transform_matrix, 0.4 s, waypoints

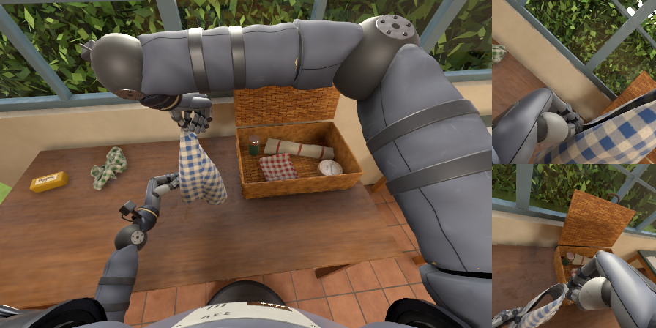R 480 142 439, 8 15 -98, 88 -48 0, 0, tips 16 41 124, 21 52 126, 4 47 125, -12 47 122, -28 49 109. L 477 220 219, 65 -74 -17, -75 -66 0, 0, tips 15 -42 125, 22 -52 126, 3 -48 125, -13 -47 122, -28 -49 109. Base. Head 0 52. Camera 125 0 739, 62 0 -79, 0 -100 0
right matrix: 0.473 0.877 0.085 0.480 0.863 -0.481 0.155 0.142 0.176 0.000 -0.984 0.439; gripper: 0.000; thumb: 0.016 0.041 0.124; index: 0.021 0.052 0.126; middle: 0.004 0.047 0.125; ring: -0.012 0.047 0.122; little: -0.028 0.049 0.109
left matrix: 0.113 -0.749 0.653 0.477 -0.133 -0.663 -0.737 0.220 0.985 -0.004 -0.175 0.219; gripper: 0.000; thumb: 0.015 -0.042 0.125; index: 0.022 -0.052 0.126; middle: 0.003 -0.048 0.125; ring: -0.013 -0.047 0.122; little: -0.028 -0.049 0.109
base: 0.000 0.000 0.000
head: 0.001 0.907

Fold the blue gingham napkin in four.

right matrix: 0.473 0.877 0.084 0.480 0.863 -0.481 0.155 0.142 0.176 0.000 -0.984 0.439; thumb: 0.017 0.060 0.118; index: 0.020 0.039 0.122; middle: 0.005 0.042 0.123
left matrix: 0.113 -0.749 0.653 0.478 -0.133 -0.663 -0.737 0.220 0.985 -0.004 -0.175 0.219; thumb: 0.017 -0.064 0.117; index: 0.020 -0.038 0.121; middle: 0.004 -0.043 0.123
